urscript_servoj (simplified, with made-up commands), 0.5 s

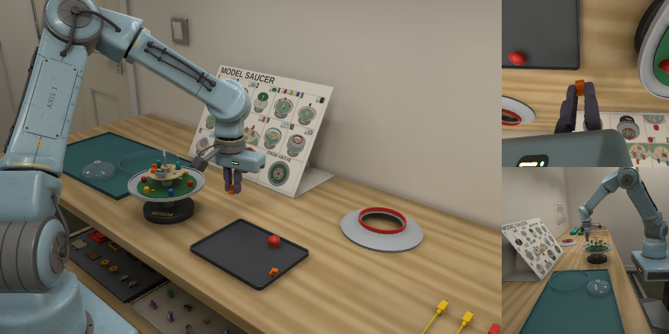R joints -43 39 -63 113 25 65 -74, 509 -11 97, 0 0 -100, -25 97 0, 11. Torso joints 431. Base. Camera -133 -666 552, 67 62 -41, 68 -74 0
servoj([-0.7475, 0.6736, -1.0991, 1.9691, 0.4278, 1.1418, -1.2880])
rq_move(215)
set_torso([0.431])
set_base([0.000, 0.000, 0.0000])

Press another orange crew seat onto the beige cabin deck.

servoj([-1.0077, 0.6426, -1.1256, 1.8988, 0.3469, 1.2317, -1.1790])
rq_move(253)
